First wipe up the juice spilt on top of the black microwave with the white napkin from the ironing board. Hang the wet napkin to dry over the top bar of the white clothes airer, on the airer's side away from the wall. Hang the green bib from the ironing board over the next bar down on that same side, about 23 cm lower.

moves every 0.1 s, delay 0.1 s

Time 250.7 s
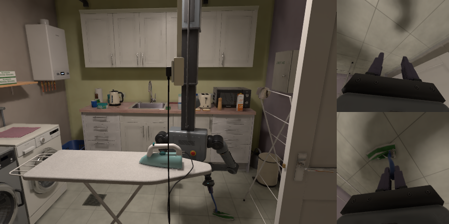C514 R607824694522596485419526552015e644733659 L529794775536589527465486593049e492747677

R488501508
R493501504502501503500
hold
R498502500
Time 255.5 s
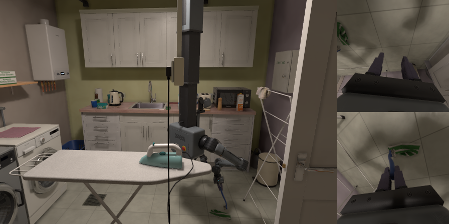C514 R628804675526596490410527533015e654711630 L615794775545589498533486593049e525746723

B502507465
B503509455
B503510446
B504511439
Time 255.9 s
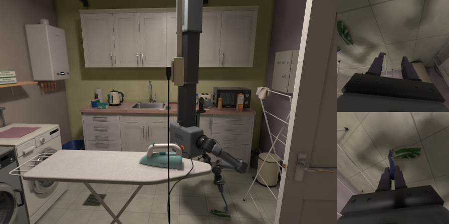C514 R627804667524596487415527545015e647711619 L627794768545589492545486588049e531746728

B505512433
B505513429
B505513425
B505513423
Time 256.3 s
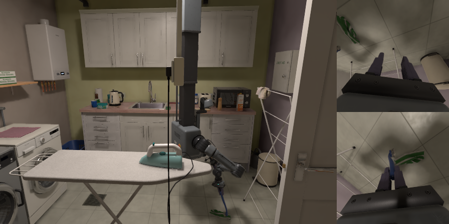C514 R624804654521596482427527562015e632711603 L646794752542589482563486576049e543746735

B505514423
B505514424
B505513426
B504512431
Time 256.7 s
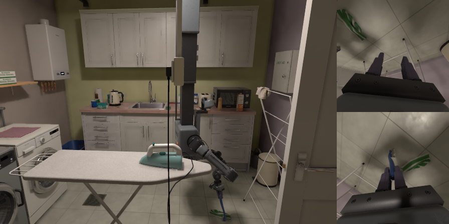C514 R616804641516596478443527578015e613711589 L661794732536589473579486559049e557746739

B504512436
B504511442
B503509450
B502507459
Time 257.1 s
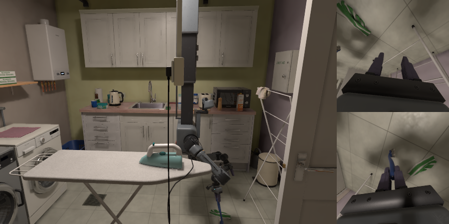C514 R609804633512596475458527587015e596711582 L669794714531589467589486544049e568746739

B502505469
B501504479
B501502489
B500501495
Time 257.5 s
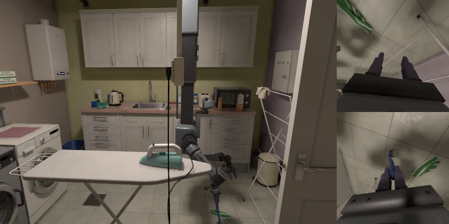C514 R605804630510596474464527589015e589711580 L671794706528589465592486538049e572746739

B499501491
B498503480
B497505469
B496506460
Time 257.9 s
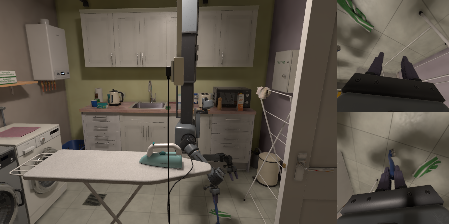C514 R602804628508596474470527591015e582711579 L671794700526589463594486532049e574746739

B495507452
B495508444
B495510437
B494511432
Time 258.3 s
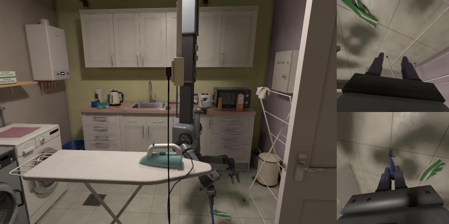C514 R588804622504596473485527595015e561711578 L669794682520589459598486516049e580746736

B493511428
B493511424
B494512422
B494512422
